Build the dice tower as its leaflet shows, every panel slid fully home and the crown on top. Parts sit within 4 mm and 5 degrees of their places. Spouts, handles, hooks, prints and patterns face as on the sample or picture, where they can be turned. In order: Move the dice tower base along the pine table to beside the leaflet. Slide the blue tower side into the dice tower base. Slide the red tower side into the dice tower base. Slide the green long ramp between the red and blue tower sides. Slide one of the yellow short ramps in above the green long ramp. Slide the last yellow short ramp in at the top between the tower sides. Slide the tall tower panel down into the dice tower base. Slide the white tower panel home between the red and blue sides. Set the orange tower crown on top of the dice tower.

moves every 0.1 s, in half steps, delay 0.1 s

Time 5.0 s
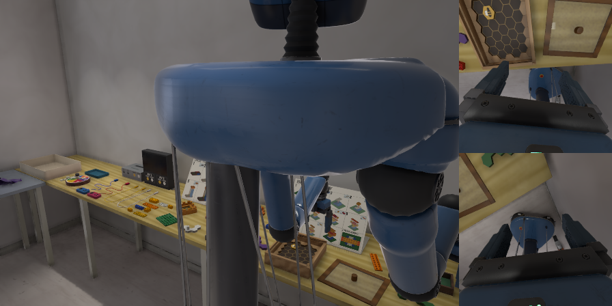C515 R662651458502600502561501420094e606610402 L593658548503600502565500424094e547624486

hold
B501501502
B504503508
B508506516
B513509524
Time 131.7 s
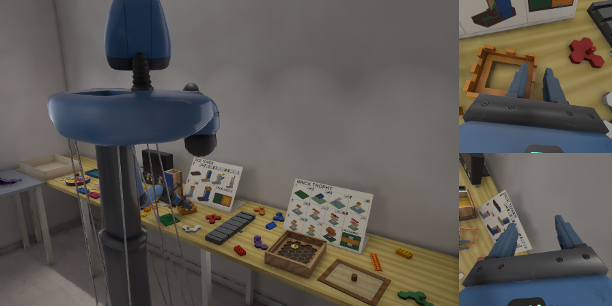C515 R457558716511560580558431543070e461572608 L439706695569564534545499410031e388645600

hold
hold
L499498498500500500468
hold
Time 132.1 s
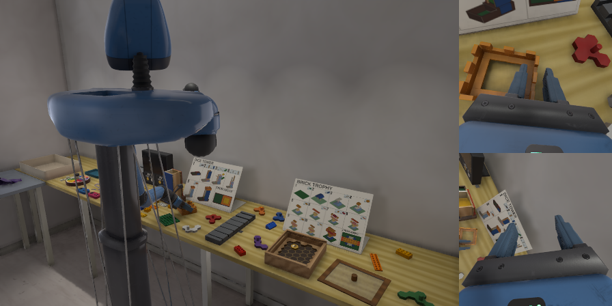C515 R457557716511560580558431543070e461572608 L439707695569565534545499411031e388644600

hold
hold
hold
hold
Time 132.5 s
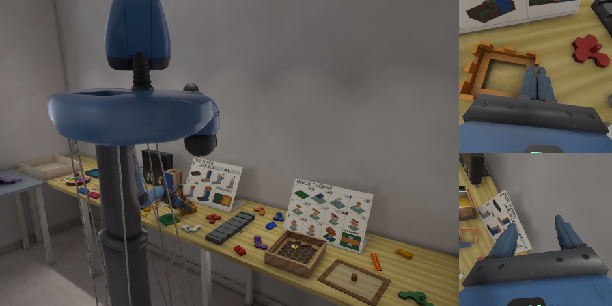C515 R457558716511560580558431543070e461572608 L439707695569565534545499411006e388644600

hold
hold
L500486500
L500470500
L501452504
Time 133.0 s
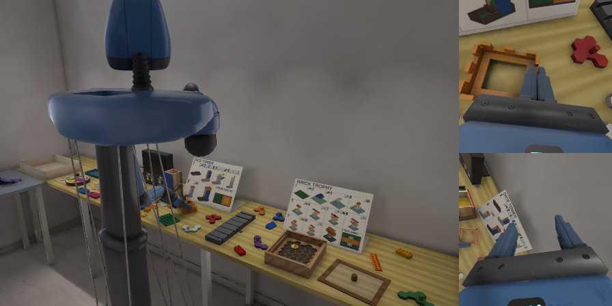C515 R457558716511560580558431543070e461572608 L439702696568565534545499411006e388645599

L502436509
L504418519499498498500
L507408530
L506404535500498497500
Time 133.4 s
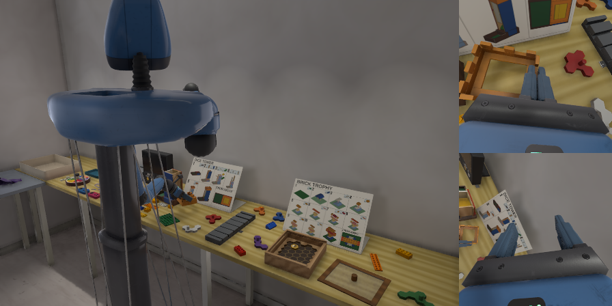C515 R457557716511560580558431543070e461572608 L440687700568564534546498411006e388644601

L505404536499498496500
L502404533500496493500
L501400532501496492500
L498398527501494492500
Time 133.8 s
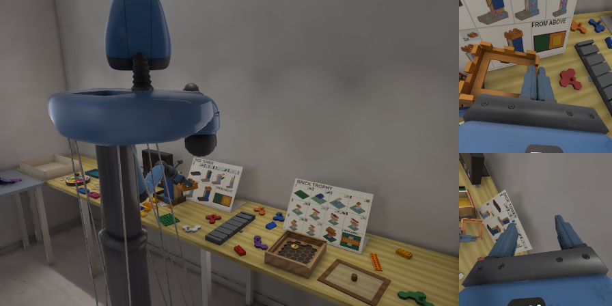C515 R457558716511560580558431543070e461572608 L441665707571561536548496412006e389642608

L489400526501488494500
L471412534500482500500
L453428545498478504500
L440452560498476504500
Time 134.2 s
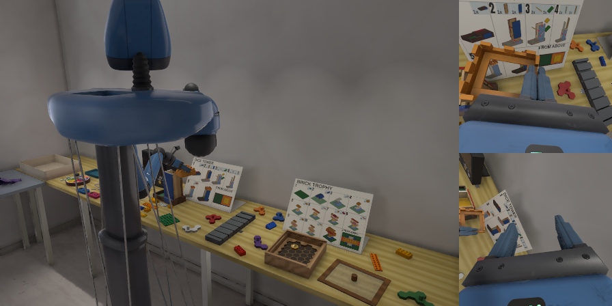C515 R457557716511560580558431543070e461572608 L435646715566561544559495419006e388639615

L431476571499478506500
L426498578500478507500
L431512574500478507500
L453526550501482504500
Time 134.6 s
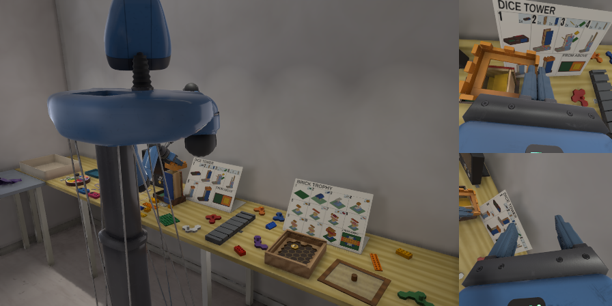C515 R457558716511560580558431543070e461572608 L419644731555564554571498430006e385634624

L474534525501490504500
L490524507501496502500
hold
hold
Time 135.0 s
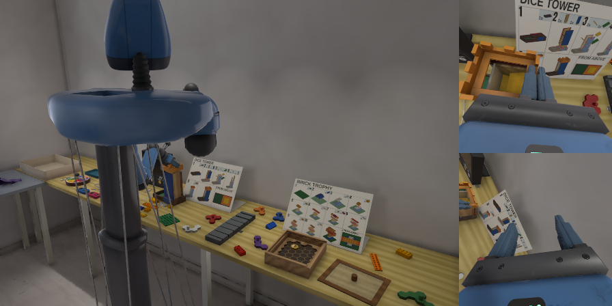C515 R457558716511560580558431543070e461572608 L416649735552564557575499433006e385634625

hold
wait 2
L500506500
L500514500501500502500
L500516500
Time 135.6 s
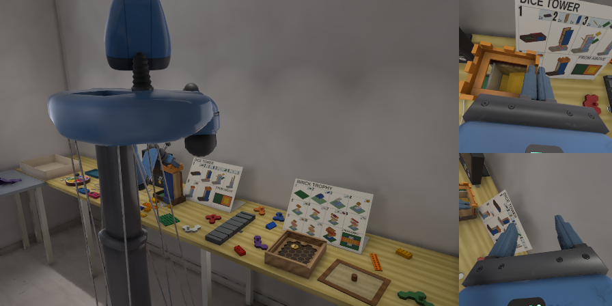C515 R457558716511560580558431543070e461572608 L416651735551564557575499433006e385634624

L502514499
L502512499
L500512500
L499512498
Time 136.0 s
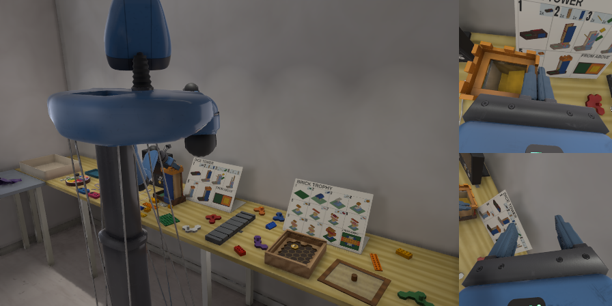C515 R457558716511560580558431543070e461572608 L416654735551564557575500433006e385634624

L499512498
L500508500
L500504500
hold
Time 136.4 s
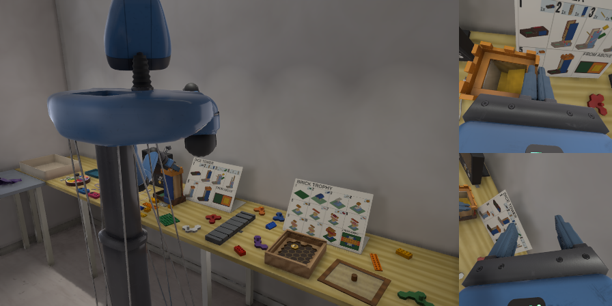C515 R457557716511560580558431543070e461572608 L416656735551564557575500433006e385634623

hold
hold
L502500499500500500516
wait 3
L500498500
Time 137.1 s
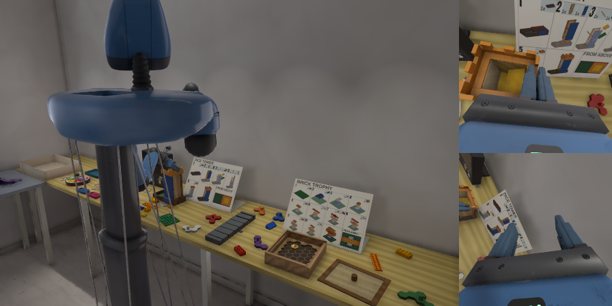C515 R457558716511560580558431543070e461572608 L416656735551565557575500433022e385635623

hold
hold
hold
L500478500
L500458500500500500540
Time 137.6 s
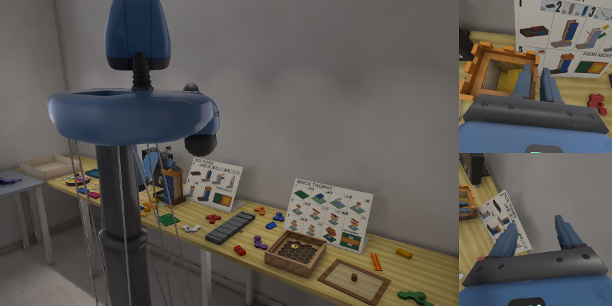C515 R457558716511560580558431543070e461572608 L416654735551564557575500433022e385634624

L497454502500500500540
L494460505500500500540
L486474511500500500540
L479490516500500500540
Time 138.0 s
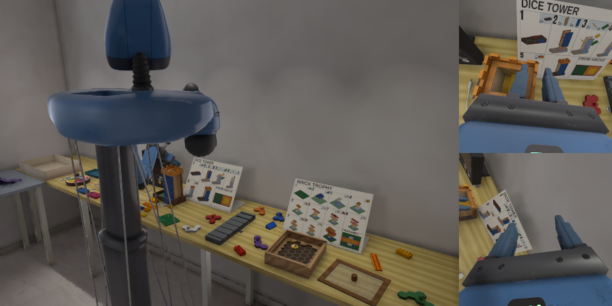C515 R457557716511560580558431543070e461572608 L414646737551564557575500433050e384632627

L478498517500500500540
L478500517500500500536
L478500517
L478498517
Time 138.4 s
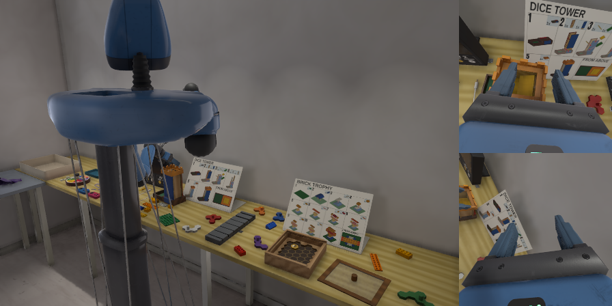C515 R457558716511560580558431543070e461572608 L409646741551564557575500433087e382630630

L479500516
L481504514
L489512508
L495518504
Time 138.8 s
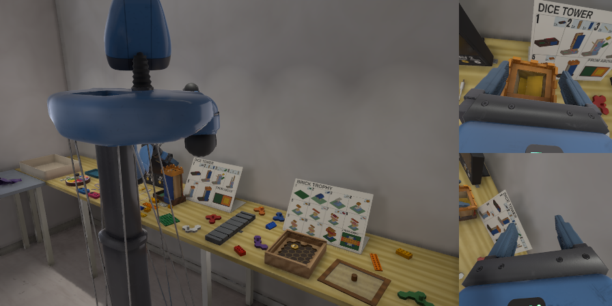C515 R457558716511560580558431543070e461572608 L405648743551564557575500433093e381628632

L500520500
L500518500
L503518500
L503518500
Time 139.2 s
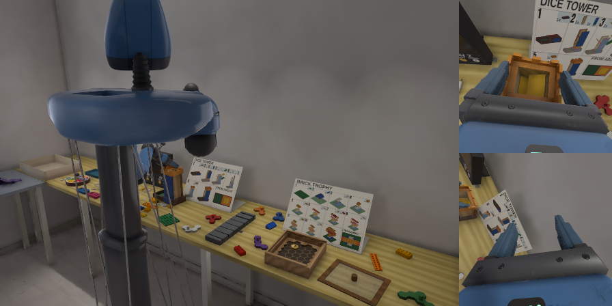C515 R457558716511560580558431543070e461572608 L406651744551564557575500433093e381628632

hold
hold
hold
L500514503
L500512503
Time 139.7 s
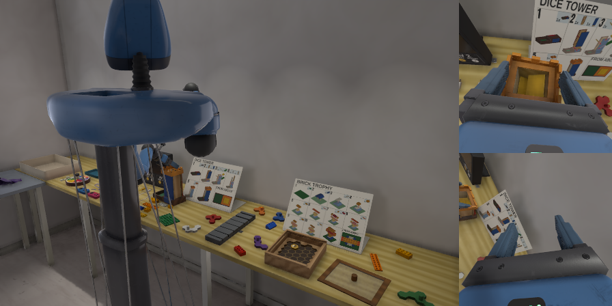C515 R457557716511559580558431543070e461572608 L406651743552563557575499433093e381629632

L498500501
L498484501
L498462497
L496446485
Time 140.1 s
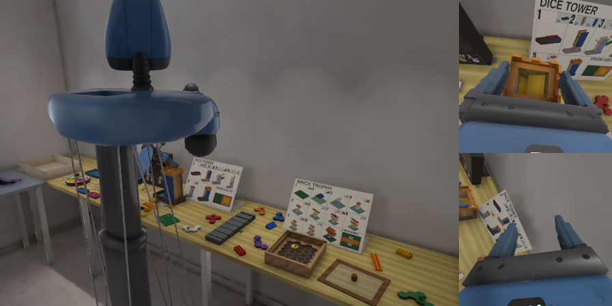C515 R457558717511560579558431543070e461572608 L405647743551564557575499433093e381628632

L495446456
L493452428
L491460414
L492466412
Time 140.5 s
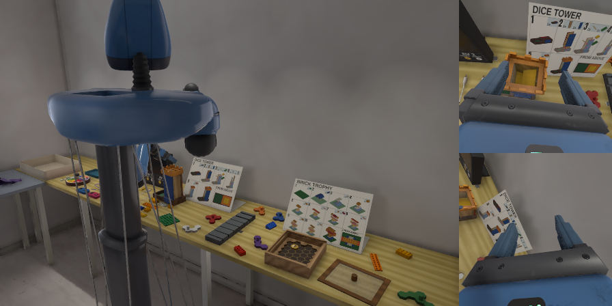C515 R457557716511560580558431543070e461572608 L404637730551564557575500434093e380634624

L492470412
L491470414
L493474428
L496482448
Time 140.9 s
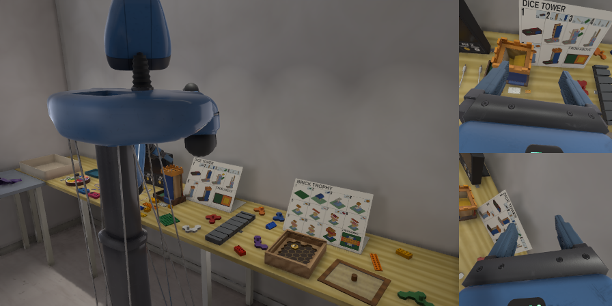C515 R457558716511560580558431543070e461572608 L402630712551564557575500434093e380639614

L500492473
L500498493
L500500500
hold
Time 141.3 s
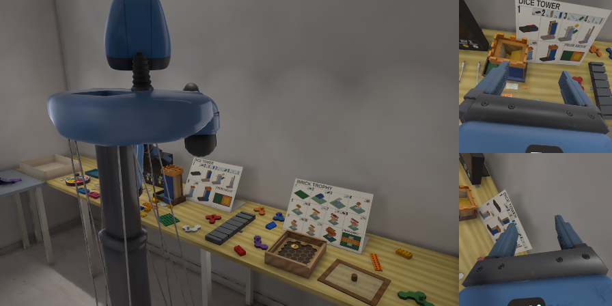C515 R457557716511560580558431543070e461572608 L402629708551564557575500433093e380640612

hold
hold
hold
hold
hold
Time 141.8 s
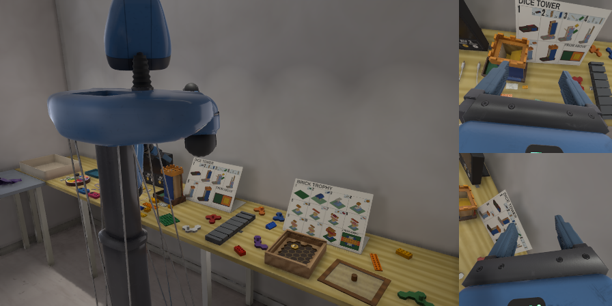C515 R457557716511560580558431543070e461572608 L402629708551564557575500433093e380640612

hold
hold
hold
hold
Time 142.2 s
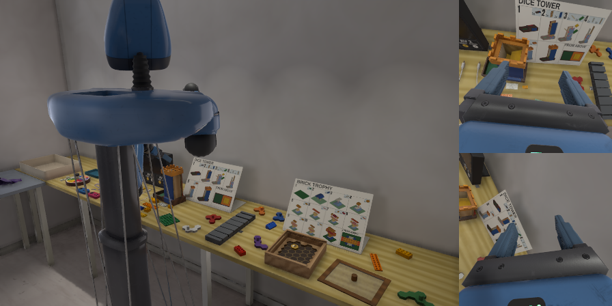C515 R457558716511560580558431543070e461572608 L402629709551564557575500433093e380640612

hold
hold
hold
hold
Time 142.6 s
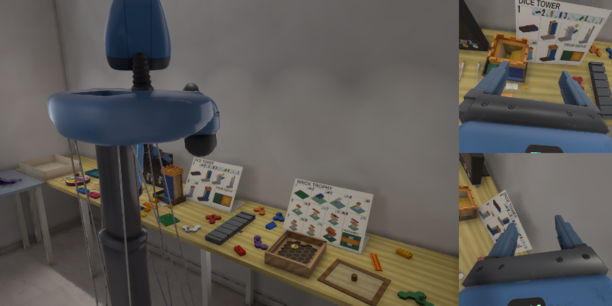C515 R457558716511560580558431543070e461572608 L402629708551564557575500433093e380640612

done
